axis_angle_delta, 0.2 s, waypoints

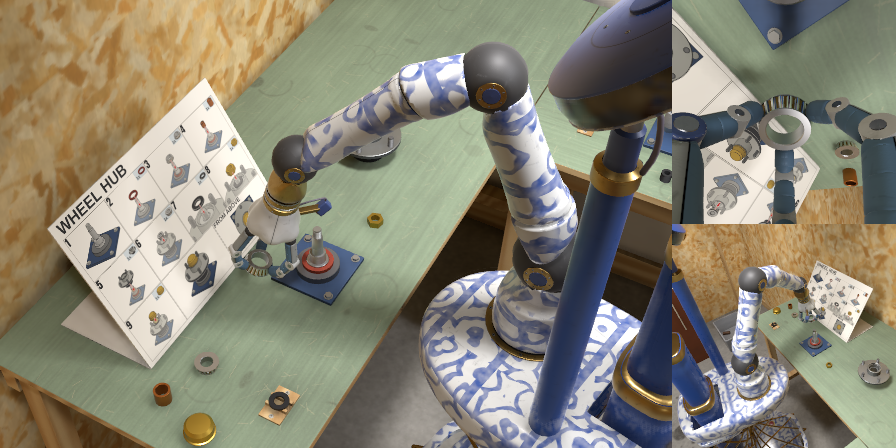R 464 236 950, 24 14 -96, -61 79 -4, 41, tips 0 -28 146, 25 15 146, -25 15 146. Base. Camera -353 988 2203, 45 -52 -73, -76 -65 0

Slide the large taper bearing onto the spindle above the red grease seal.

position: -1.2 -3.8 3.7; rotation: -0.64 0.69 0.34 4.4; gripper: 2.7; thumb: 0.0 1.0 -0.3; index: -1.2 -0.7 -0.5; middle: 1.3 -0.7 -0.5
base: 0.0 0.0 0.0
